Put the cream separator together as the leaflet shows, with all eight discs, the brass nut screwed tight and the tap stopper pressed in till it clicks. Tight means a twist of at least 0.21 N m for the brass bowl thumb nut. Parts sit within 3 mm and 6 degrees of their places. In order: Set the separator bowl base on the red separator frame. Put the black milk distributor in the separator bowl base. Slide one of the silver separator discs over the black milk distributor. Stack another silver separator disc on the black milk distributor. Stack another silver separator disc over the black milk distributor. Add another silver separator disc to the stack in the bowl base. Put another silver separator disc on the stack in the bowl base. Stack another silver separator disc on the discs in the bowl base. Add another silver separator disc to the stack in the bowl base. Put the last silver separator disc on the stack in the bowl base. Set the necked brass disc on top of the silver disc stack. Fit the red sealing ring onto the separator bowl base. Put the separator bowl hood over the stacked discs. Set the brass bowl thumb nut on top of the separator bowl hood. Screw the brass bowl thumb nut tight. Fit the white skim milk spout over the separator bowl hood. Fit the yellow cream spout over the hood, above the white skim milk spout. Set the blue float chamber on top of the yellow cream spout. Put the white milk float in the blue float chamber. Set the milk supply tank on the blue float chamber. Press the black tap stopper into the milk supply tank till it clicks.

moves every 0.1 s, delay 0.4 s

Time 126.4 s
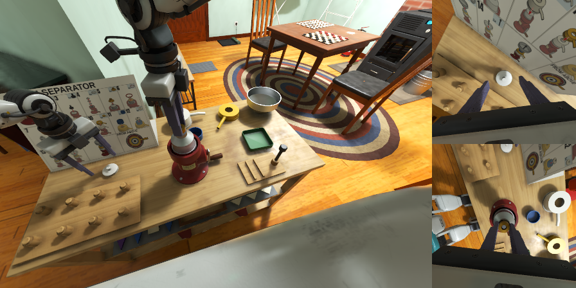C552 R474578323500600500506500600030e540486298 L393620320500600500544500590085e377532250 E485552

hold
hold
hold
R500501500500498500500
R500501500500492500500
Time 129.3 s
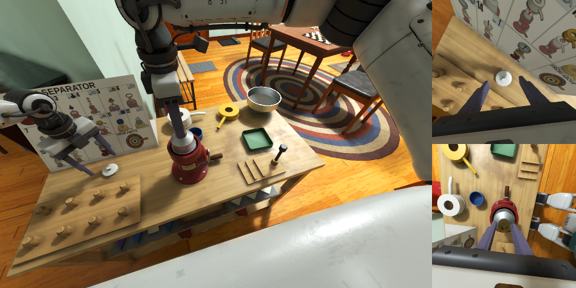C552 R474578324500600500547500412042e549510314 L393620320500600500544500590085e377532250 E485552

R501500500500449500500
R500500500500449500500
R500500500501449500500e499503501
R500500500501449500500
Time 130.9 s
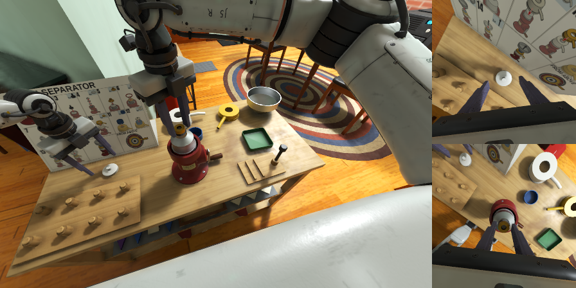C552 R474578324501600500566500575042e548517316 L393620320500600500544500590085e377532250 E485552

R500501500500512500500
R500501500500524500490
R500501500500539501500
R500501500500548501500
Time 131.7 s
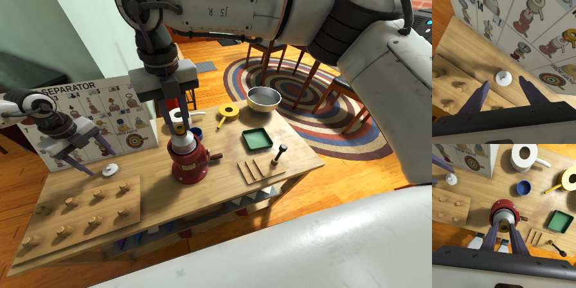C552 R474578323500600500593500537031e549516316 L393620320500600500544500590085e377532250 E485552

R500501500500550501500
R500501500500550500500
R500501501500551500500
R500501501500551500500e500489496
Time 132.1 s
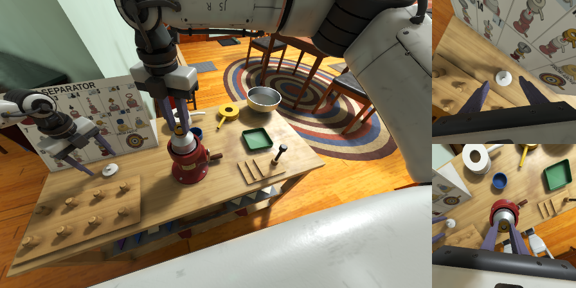C552 R474578323501600500592499461031e548512315 L393620320500600500544500590085e377532250 E485552

R500501500501550500500
R500501500501550500500
R500500501500550500500
R500500501500550500500
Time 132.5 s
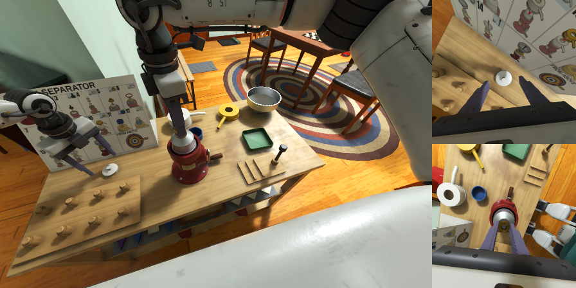C552 R474578324500600499538499407031e548510314 L393620320500600500544500590085e377532250 E485552

R500500500501551500500
R500500500501551500500e497487493
R500500500500550500500
R500500500500550500500
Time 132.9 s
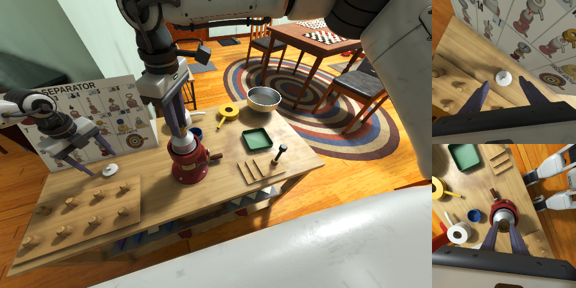C552 R474578323500600499454499411031e548504312 L393620320500600500544500590085e377532250 E485552

R500500500500550499500
R500500500500550499500
R500500500500551500500e495487491
R500500500500551500500
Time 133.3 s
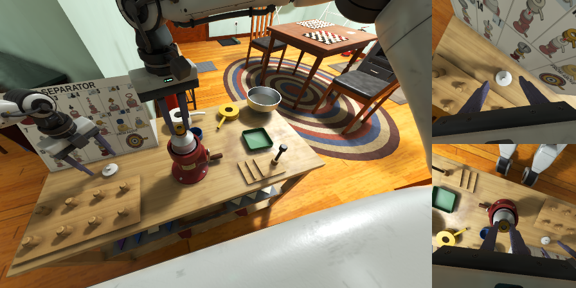C552 R474578323500600500408500460031e547500309 L393620320500600500544500590085e377532250 E485552

R500500500500550500500
R500500500500550500500
R500500500500551500500
R500500500500551500500
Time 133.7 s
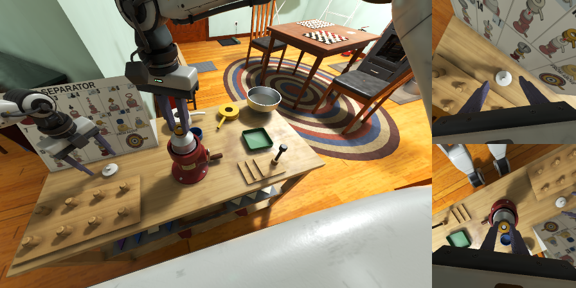C552 R474578323500600500411500545031e545494305 L393620320500600500544500590085e377532250 E485552

R500500501500550500500
R500500501500538500500
R500500501500518500500
hold
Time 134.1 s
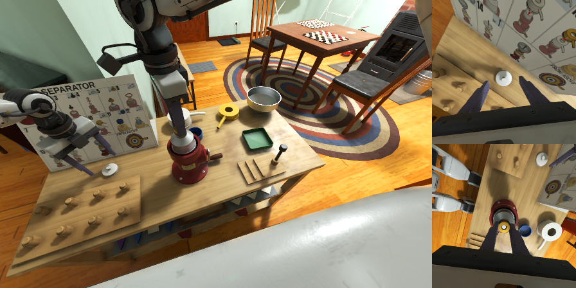C552 R474578323500600500459500591031e543490302 L393620320500600500544500590085e377532250 E485552

hold
R500500500500500500511
hold
hold
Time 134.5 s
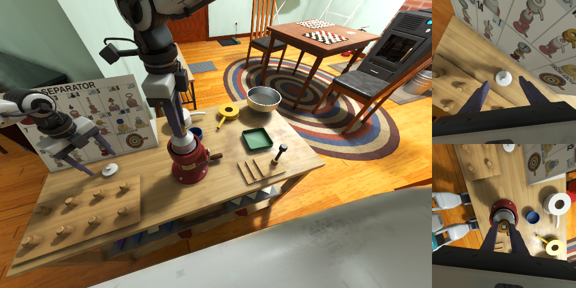C552 R474578323500600500503500600031e541487299 L393620320500600500544500590085e377532250 E485552

hold
R500500500500498500500
R500499500500492500500
R500499500500483500500
R500500500500468500500
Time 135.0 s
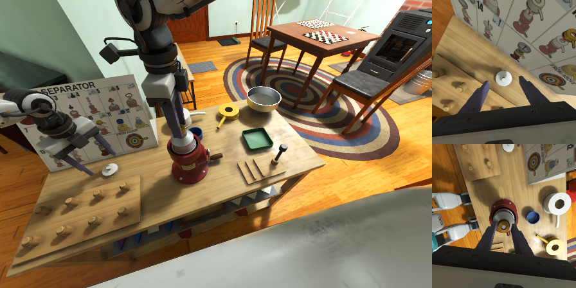C552 R474578324500600500503500600042e541487299 L393620320500600500544500590085e377532250 E485552

R500500500500455500500e505508508
R500500500500450500500
R500500500500450500500
R500501500500450500500
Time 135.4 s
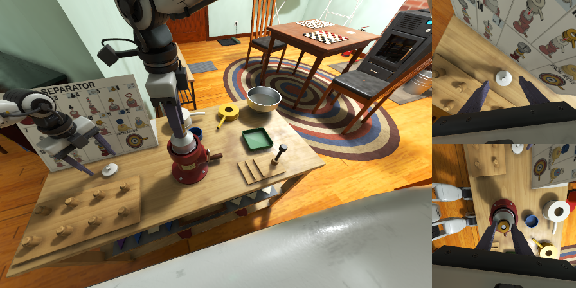C552 R474578324500600500483500599042e541488300 L393620320500600500544500590085e377532250 E485552

R500500500500449500500
R500500500500449500500
R500500500500450500500
R500500500500450500500
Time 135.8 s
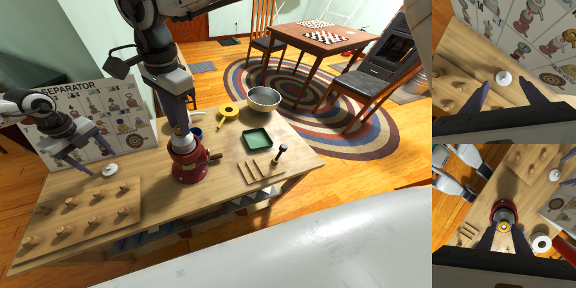C552 R474578324500600500414500552042e545494305 L393620320500600500544500590085e377532250 E485552

R500500500500449501500e503508506
R500500500500449500500
R500501500500449500500
R500501500500450500500
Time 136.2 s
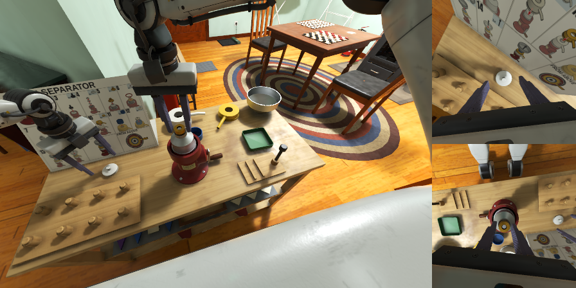C552 R474578324500600500401500486042e546498308 L393620320500600500544500590085e377532250 E485552

R500500500500450500500
R500500499500449500500
R500500500500449500500
R500500500500449500500e500507503
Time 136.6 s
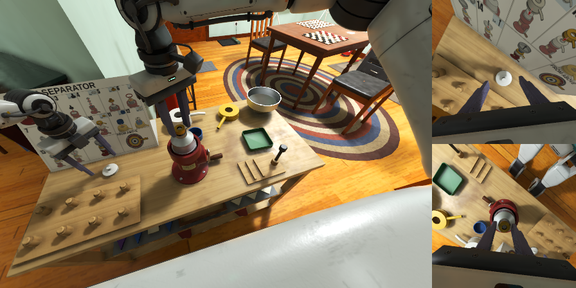C552 R474578324500600500448500415042e548504311 L393620320500600500544500590085e377532250 E485552

R500500500500450500500
R500500500500450500500
R500500500500449500500
R500500500500449500500
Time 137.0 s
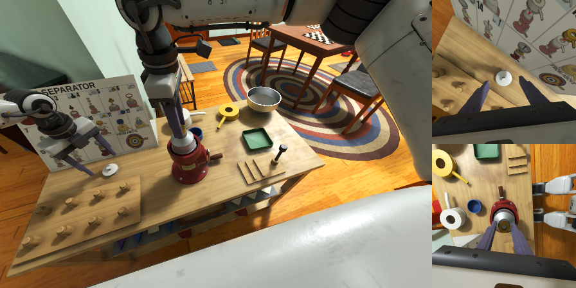C552 R474578323500600500514500401042e548508313 L393620320500600500544500590085e377532250 E485552

R500500500500449500500
R500500500500450500500e499504501
R500500500500450500500
R499500500500449500500
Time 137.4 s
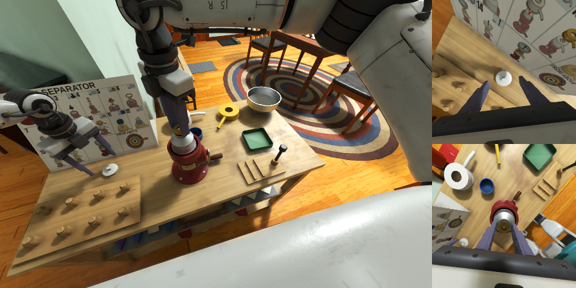C552 R474578324500600500580500440042e549511314 L393620320500600500544500590085e377532250 E485552

R500501500500449500500
R500501500500449500500
R500500500501453500500
R500500500501471500500
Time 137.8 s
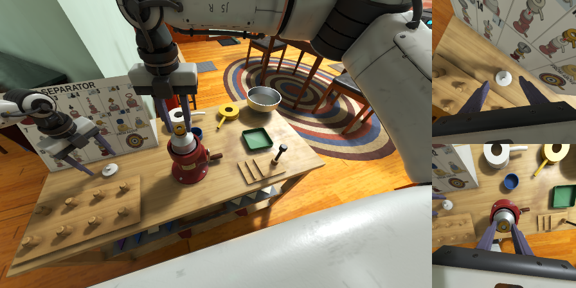C552 R474578324500600500597500523042e549515315 L393620320500600500544500590085e377532250 E485552

R500500500
hold
hold
hold
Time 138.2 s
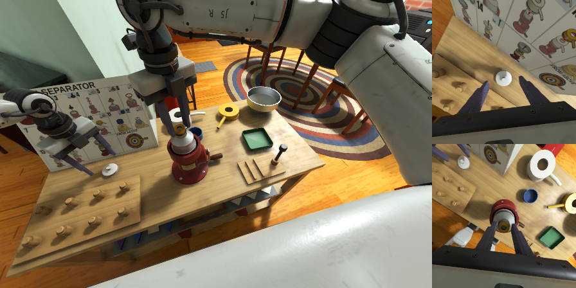C552 R474578324500600500564500577042e549518316 L393620320500600500544500590085e377532250 E485552

R500500500500500500484
hold
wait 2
R500500500500501500500
R500501500500508500500
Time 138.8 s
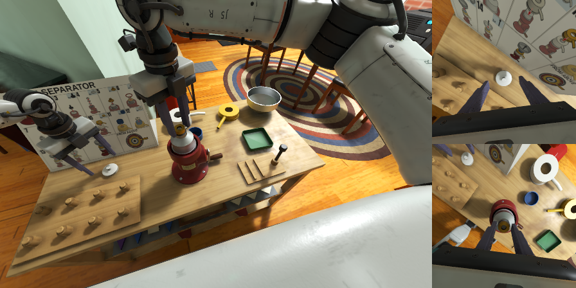C552 R474578323500600500564500577042e549517316 L393620320500600500544500590085e377532250 E485552

R500501500500518500500
R500501500499532500490e500495499
R500501500499544500500
R500501500500549500500
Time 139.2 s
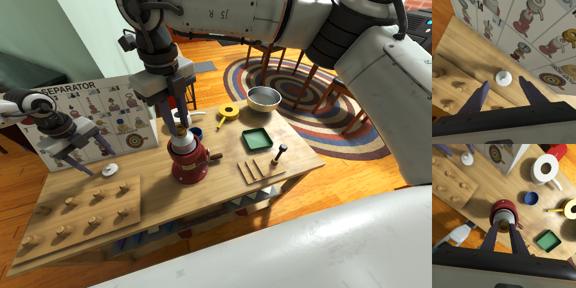C552 R474578323500600500565500576031e549517316 L393620320500600500544500590085e377532250 E485552

R500501500500550500500
R500501500500551500500e501491497
R500501500500551500500
R500501500500550500500
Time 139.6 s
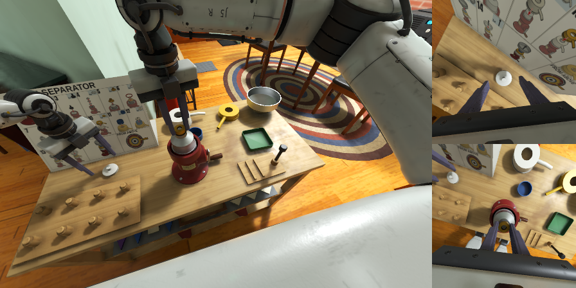C552 R474578324500600500592500540031e549516316 L393620320500600500544500590085e377532250 E485552

R500501500500550500500
R500501500500551500500
R500501500500551500500
R500501500500550500500e500490496
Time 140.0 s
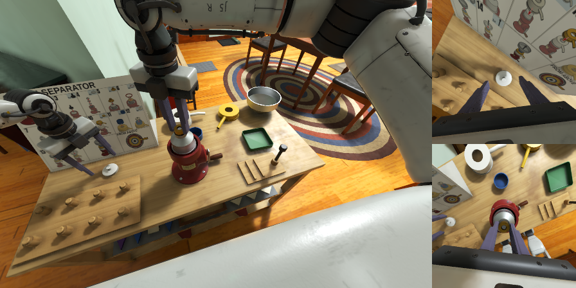C552 R474578323500600500589500455031e548511314 L393620320500600500544500590085e377532250 E485552

R500501501500550500500
R500501501500550500500
R500501500500551500500
R500501500500551500500
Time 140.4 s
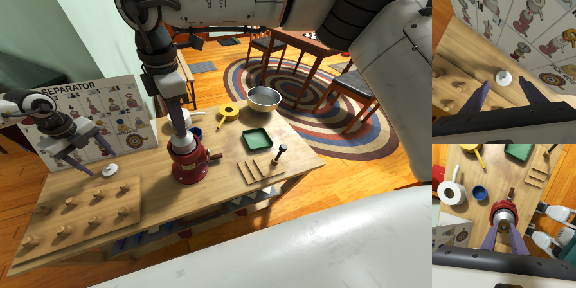C552 R474578323501600500532500405031e548508313 L393620320500600500544500590085e377532250 E485552

R500500501500550500500
R500500501500550500500e498487494
R500500501501551500500
R500500500501551500500
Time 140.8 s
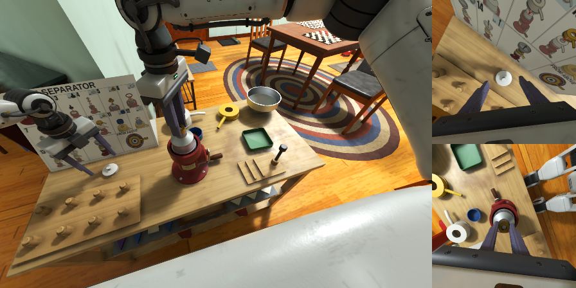C552 R474578323500600499456500410031e548504312 L393620320500600500544500590085e377532250 E485552

R500500501500550500500
R500500501500550500500
R500500501501550500500
R500500500501550499500
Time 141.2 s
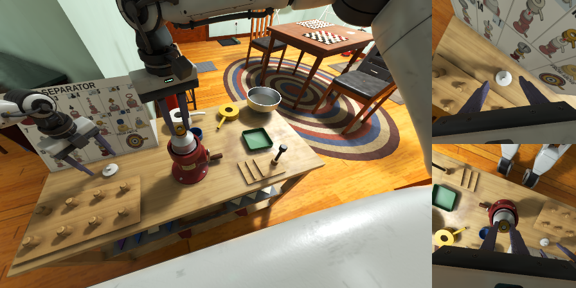C552 R474579323500600499409500457031e547501310 L393620320500600500544500590085e377532250 E485552

R500500501500551500500e493486489
R500500501500551500500
R500500500500550500500
R500500500500550500500
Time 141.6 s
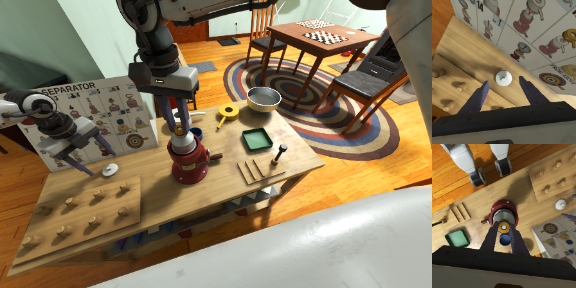C552 R474579323500600500409500542031e545495306 L393620320500600500544500590085e377532250 E485552

R500500500500547500500
R500500501500529500500
hold
hold
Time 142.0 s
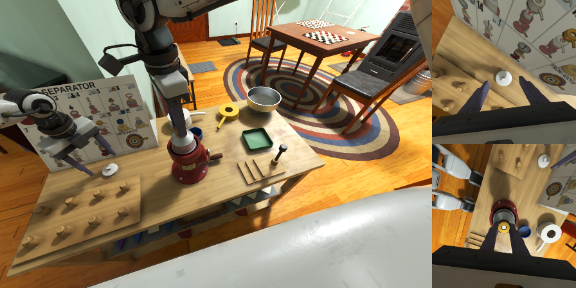C552 R474579323500600500465500594031e542489301 L393620320500600500544500590085e377532250 E485552

hold
R500500500501500500511
hold
hold
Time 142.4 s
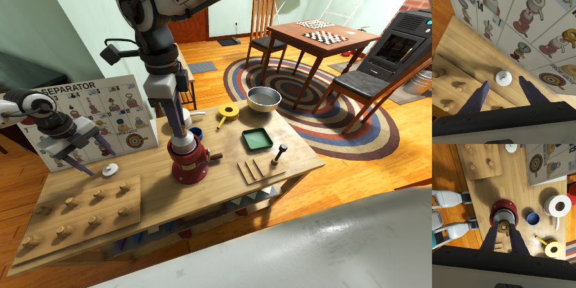C552 R474579323500600499499501600031e541488300 L393620320500600500544500590085e377532250 E485552

hold
R500500500500496500500
R500500500500488500500
R500500500500475500500
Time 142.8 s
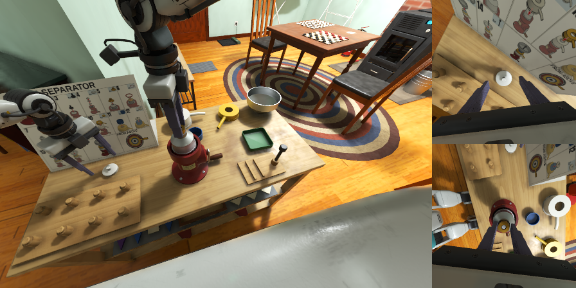C552 R474579324500600500499500600042e541487299 L393620320500600500544500590085e377532250 E485552

R500500500500461500500
R500500499500452500500
R500500500500450500500
R500501500500449499500
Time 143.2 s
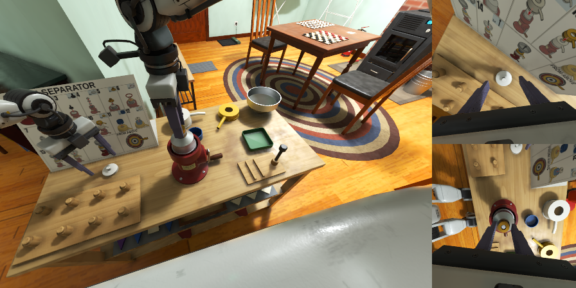C552 R474578324500600500486500599042e542488300 L393620320500600500544500590085e377532250 E485552

R500500500500449500500
R500500500500450500500
R500500500500450500500
R500500500500449500500e503509506
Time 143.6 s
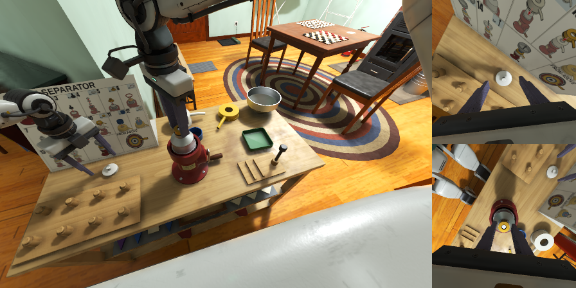C552 R474579324500600500417500556042e545494305 L393620320500600500544500590085e377532250 E485552

R500500500500449500500
R500500500500450500500
R500501500500450500500
R500500500500449501500
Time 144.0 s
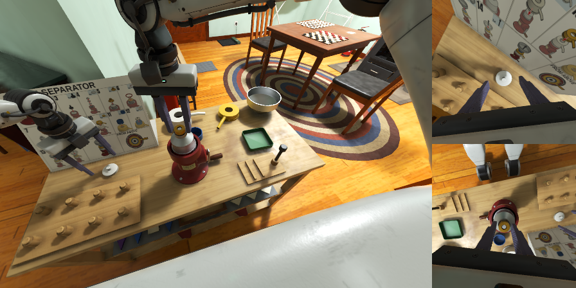C552 R474579324500600500402500482042e547499309 L393620320500600500544500590085e377532250 E485552

R500500500500449501500
R500500500500449500500e500507503
R499500500500449500500
R500500500500450500500
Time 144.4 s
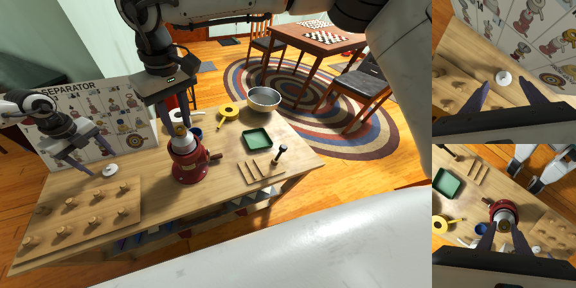C552 R474579323500600500435500424042e547503311 L393620320500600500544500590085e377532250 E485552

R500500500500450500500 L500500500
R500501500500449500500
R500500500500449500500
R500500500500450500500
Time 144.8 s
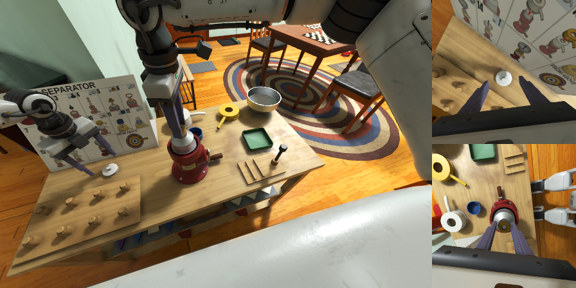C552 R474579324500600500508500400042e548507313 L393620320500600500544500590085e377532250 E485552

R500500500500450500500e500504501
R500501500500449500500
R500500500500449500500
R500500500500450500500
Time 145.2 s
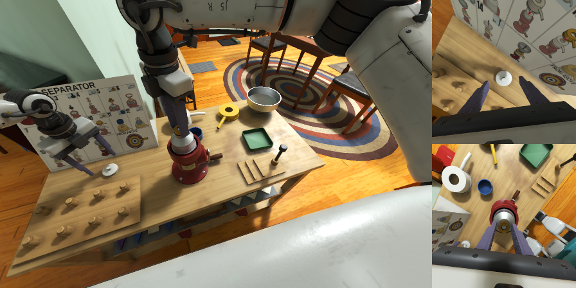C552 R474578324500600500582500442042e549513315 L393620320500600500544500590085e377532250 E485552

R500500500501450500500
R500500500501449500500
R500500500500449500500
R500500500500461500500
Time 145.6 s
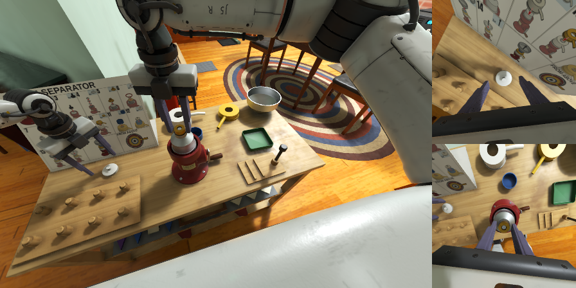C552 R474578324500600500600500507042e549514315 L393620320500600500544500590085e377532250 E485552

R500500500500482500500
hold
hold
hold
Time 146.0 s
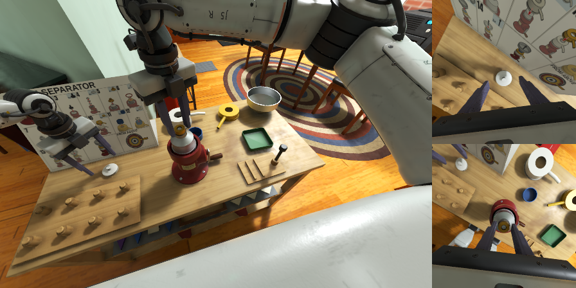C552 R474578324500600500568500574042e549518316 L393620320500600500544500590085e377532250 E485552

hold
R500500500500500500484
hold
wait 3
R500500500500500500492
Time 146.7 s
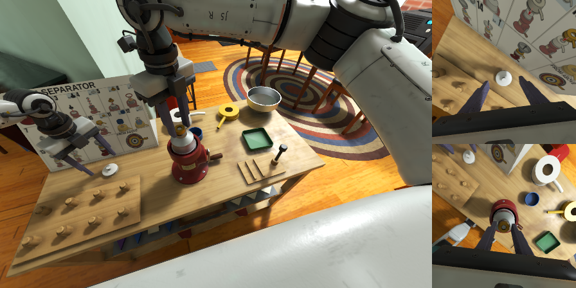C552 R474578323500600500561500579042e549518316 L393620320500600500544500590085e377532250 E485552

R500501500500504500500
R500501500500512500500e500495499
R500501500500525500500
R500501501500539500500
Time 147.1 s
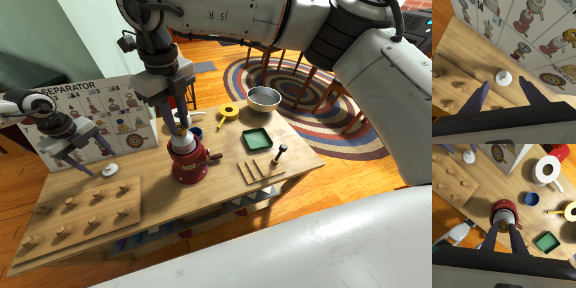C552 R474578323500600500561500579030e549518316 L393620320500600500544500590085e377532250 E485552

R500501501500547500500
R500501500500550500500
R500501500500551500500
R500501500500550500500
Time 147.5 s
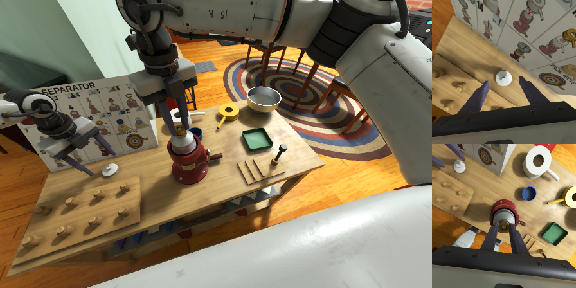C552 R474579323500600500586500551030e549516316 L393620320500600500544500590085e377532250 E485552

R500501500500550500500e500491497
R500501500500551500500
R500501501500551500500
R500501501500550500500
